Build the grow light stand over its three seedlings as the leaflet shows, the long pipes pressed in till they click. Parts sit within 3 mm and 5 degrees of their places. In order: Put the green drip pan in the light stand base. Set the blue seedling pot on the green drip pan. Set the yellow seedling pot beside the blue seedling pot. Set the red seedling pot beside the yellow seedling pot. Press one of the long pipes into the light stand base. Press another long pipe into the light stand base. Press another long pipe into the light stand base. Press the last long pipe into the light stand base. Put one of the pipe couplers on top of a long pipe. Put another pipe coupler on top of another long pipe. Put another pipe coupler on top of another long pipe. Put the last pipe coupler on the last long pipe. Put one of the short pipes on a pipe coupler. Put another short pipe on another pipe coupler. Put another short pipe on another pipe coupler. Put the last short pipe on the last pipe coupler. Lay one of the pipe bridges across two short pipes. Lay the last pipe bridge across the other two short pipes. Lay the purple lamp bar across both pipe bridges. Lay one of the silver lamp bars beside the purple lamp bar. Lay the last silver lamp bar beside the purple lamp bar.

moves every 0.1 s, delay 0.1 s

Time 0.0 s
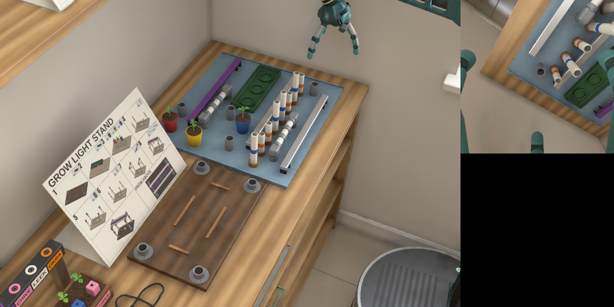C546 R577768629500600500407500536148t500416653i573542653m427542653e603690590

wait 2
R498501501501502501500
R495501503503505502500
R492502506505508503500
R489503508507511504500
R487504509508515505500
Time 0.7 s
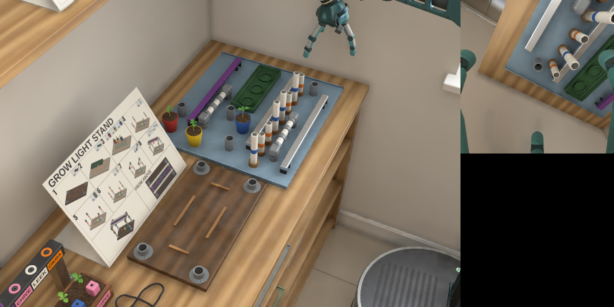C546 R574769631497600505410495544148t500416653i573542653m427542653e603690590

R484503511509519506500
R483503512510522507500
R483502512510524508500
R483501512509527509500
R483500510508530509500
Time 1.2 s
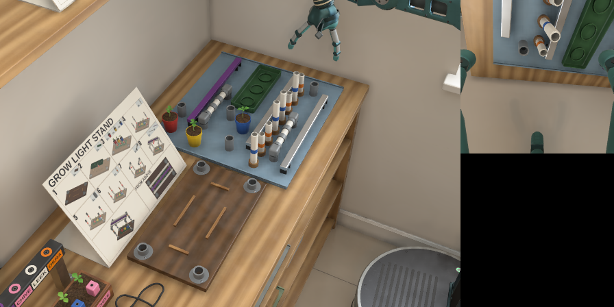C546 R566770637491597524434476571148t500416653i573542653m427542653e604696589

R485500508507533509500e502515497
R486499505505534509500
R488499501502535509500
R488497497500535509500
R490498492497535509500
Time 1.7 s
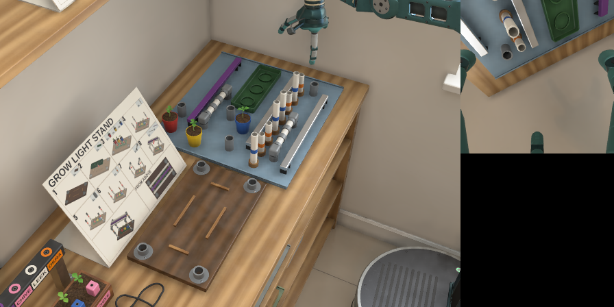C546 R559770640496593537489463592148t500416653i573542653m427542653e604703587

R490498488495534508500
R491498485492532507500
R491497482490530507500
R492496481489528506500
R493496479488525505500
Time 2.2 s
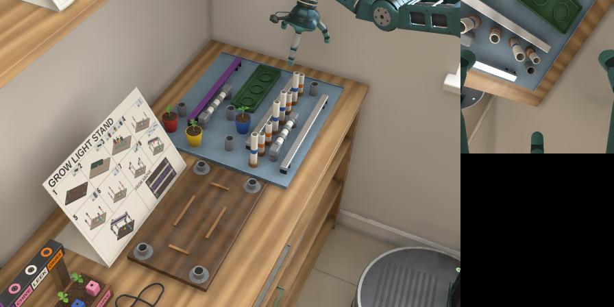C546 R554768632502597526546476586148t500416653i573542653m427542653e606710585

R493495479488522504500
R493496480489519504500
R493495483490515503500
R495496485491512502500
R496496488493509502500
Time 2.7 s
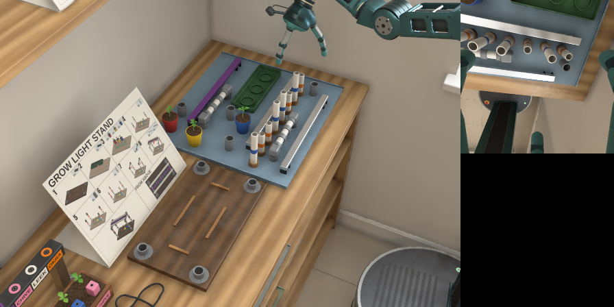C546 R550766622501600506573495568148t500416653i573542653m427542653e608716583

R498498492495506501500
R499499496
hold
hold
R492488490500498500500t500505500i496498500m504498500
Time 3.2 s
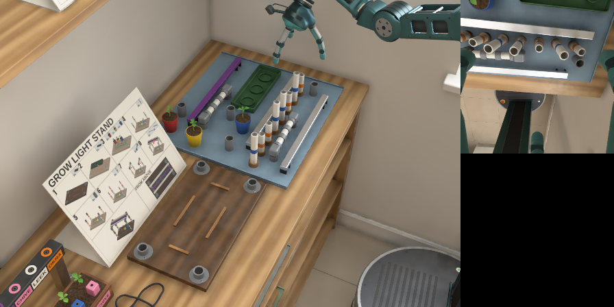C546 R549765619500600500578500562148t500416653i573542653m427542653e608717583

R485476480500495500500
R481468475500493500500i496498500m504498500
R483471476500494500500t500504501i494496502m506496502
R489481484t500522504i471483504m529483504
R496493494500499500500t500502501i496498501m504498501
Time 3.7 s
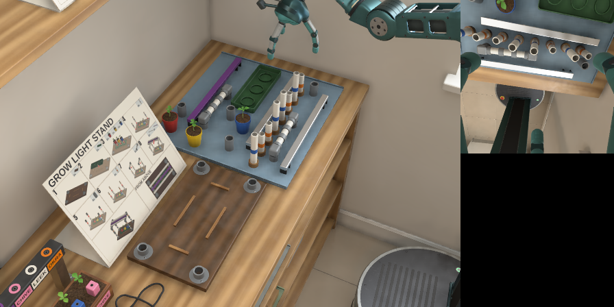C546 R542753609500600500573500569137t500423653i566538654m434538654e603714580

Rt500516502i478487501m522487501
Rt500488497i515509496m485509496
Rt500491497
hold
hold
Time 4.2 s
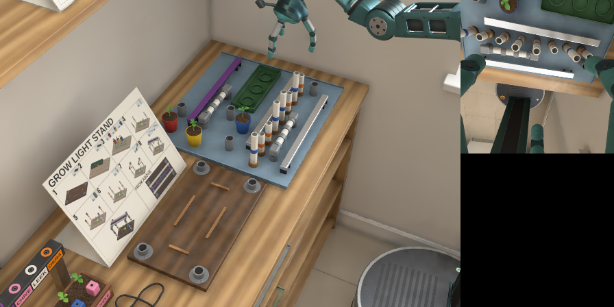C546 R542753609500600500573500569131t500424653i563536654m437536654e602713579

hold
R500500500
hold
B501500492
B503500476
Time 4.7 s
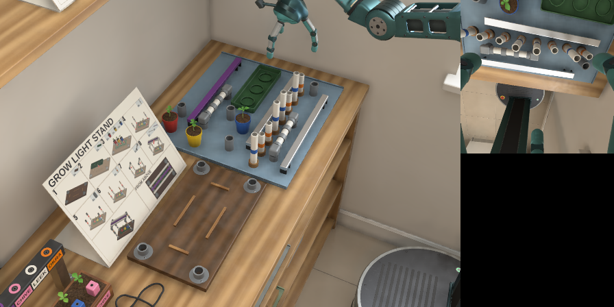C546 R542753609500600500573500569139t500422652i567539653m433539653e602713579

B506500457
R501500502 B509500443
R501501504 B510499437
R501501503 B509500439
B507500450
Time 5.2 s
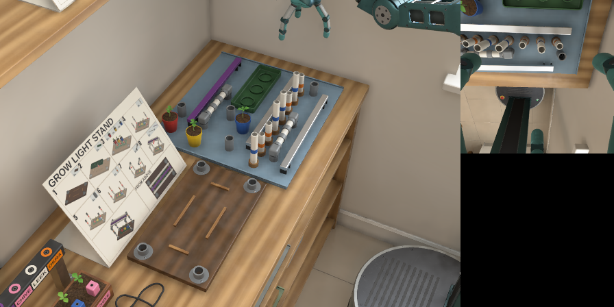C546 R556753633500600500583500555139t500422652i567539653m433539653e609713591

B504500467
R500499496 B503500486
R498499496 B510500502
B523500513
B539501520
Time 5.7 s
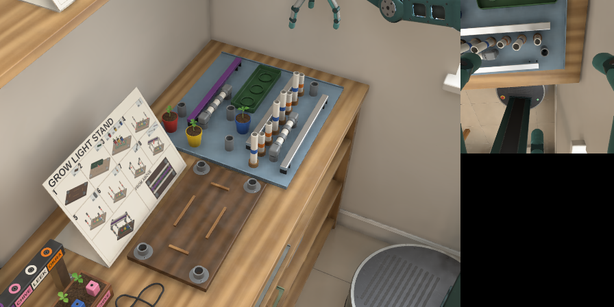C546 R562752643500600500587500549139t500422652i567539653m433539653e614714600

B551501526
R493505504 B559501529
B560501529
B557502529
B549501525
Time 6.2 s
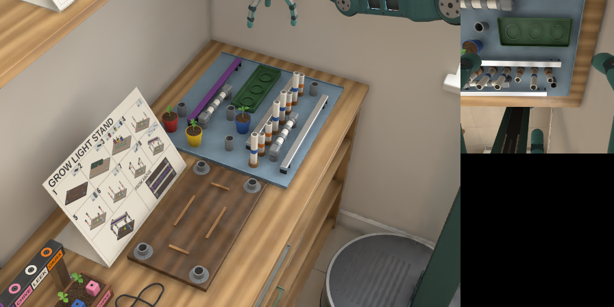C546 R527753648501600500582500557139t500422652i567539653m433539653e586714608

B537501517
B522500509
R504498500
hold
hold
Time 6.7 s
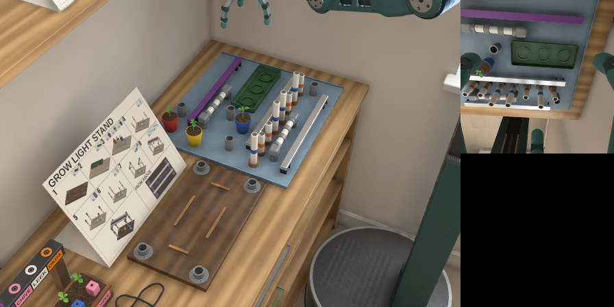C546 R510753649501600500580499561139t500422652i567539653m433539653e567713612

hold
hold
hold
hold
hold
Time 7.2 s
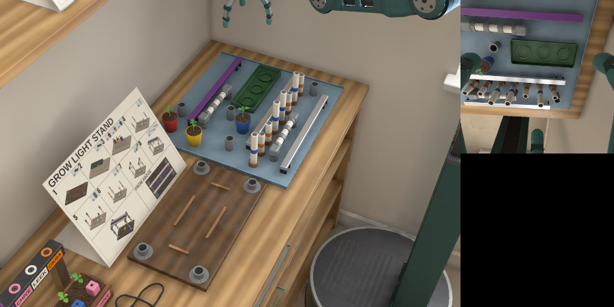C546 R511753648500600500580500561139t500422652i567539653m433539653e568713612

hold
hold
hold
R499503500
R499508500e500508500
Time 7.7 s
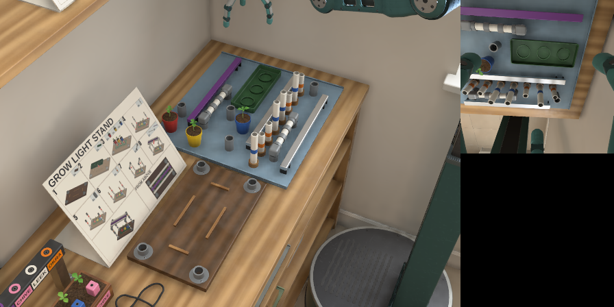C546 R511752648500600500580500561139t500422652i567539653m433539653e568713612

R500514500e500514500
R501519500e500519500
R500523500e500521500
R500527500e500524500
R499526500e500524500
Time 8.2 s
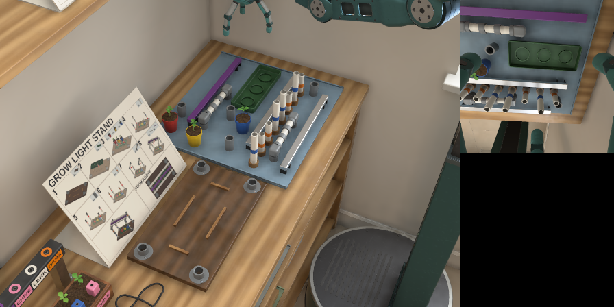C546 R511762648500600500580500561139t500422652i567539653m433539653e568721612

R500523500e500523500
R500521500e500522500
R501521500e500522500
R500522500e500522500
R500521500e500522500
